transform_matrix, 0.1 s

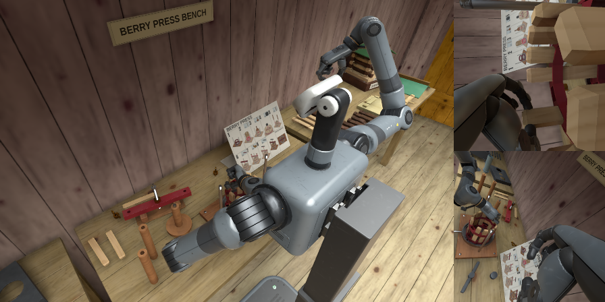R 305 -441 561, 1 0 -100, 62 78 0, 16, tips 17 24 107, 26 69 109, 6 44 75, -13 41 67. L 426 1 190, 71 37 -60, -55 82 -14, 10, tips 17 -27 108, 25 -63 109, 6 -45 64, -14 -43 56. Base. Camera -188 520 1057, 57 -49 -66, -66 -75 -1
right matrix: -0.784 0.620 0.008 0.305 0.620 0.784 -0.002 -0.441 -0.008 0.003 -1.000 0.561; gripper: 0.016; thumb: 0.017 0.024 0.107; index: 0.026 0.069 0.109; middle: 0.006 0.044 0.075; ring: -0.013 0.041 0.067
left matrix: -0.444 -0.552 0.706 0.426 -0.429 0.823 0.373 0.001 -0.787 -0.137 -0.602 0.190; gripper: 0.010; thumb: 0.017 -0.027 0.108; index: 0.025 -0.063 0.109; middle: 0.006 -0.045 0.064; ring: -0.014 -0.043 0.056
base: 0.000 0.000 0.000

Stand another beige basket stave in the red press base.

right matrix: -0.784 0.620 0.008 0.305 0.620 0.784 -0.003 -0.441 -0.008 0.003 -1.000 0.561; index: 0.026 0.068 0.109; ring: -0.013 0.041 0.066
left matrix: -0.445 -0.552 0.705 0.426 -0.428 0.823 0.374 0.001 -0.787 -0.135 -0.602 0.185; gripper: 0.000; thumb: 0.020 -0.042 0.102; index: 0.024 -0.048 0.100; ring: -0.013 -0.042 0.057
